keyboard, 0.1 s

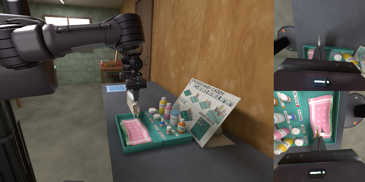R -1 303 744, 0 100 1, -96 0 -28, 2. L -59 302 935, 0 100 0, 96 -1 28, 2. Base. Camera 493, 0 32 95, 100 -1 0

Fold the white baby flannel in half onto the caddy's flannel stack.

R> x2 L> x2 B -2 -3 0.0
